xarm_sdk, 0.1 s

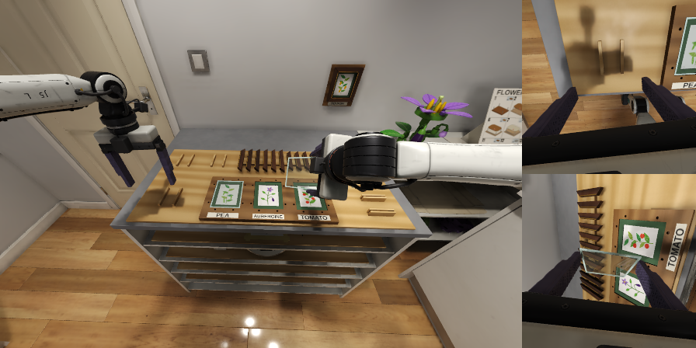R 530 -132 161, 69 3 -73, -73 10 -68, 99. L 512 355 124, -10 -1 -99, 11 -99 0, 115. Base. Head 3 43. Camera 153 4 501, 73 3 -68, 4 -100 0
right.set_servo_cartesian([530.1, -132.1, 160.6, -136.9, 4.9, -93.1])
right.set_gripper_position(656)
left.set_servo_cartesian([511.6, 354.6, 124.2, 179.8, 5.8, 6.1])
left.set_gripper_position(764)
base.move(0.0, 0.0, 0.0)
head.move(2.5, 43.0)

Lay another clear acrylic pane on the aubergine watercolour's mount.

right.set_servo_cartesian([525.8, -104.3, 148.6, -140.0, 18.1, -107.8])
right.set_gripper_position(596)
left.set_servo_cartesian([511.6, 354.6, 124.1, 179.8, 5.9, 6.1])
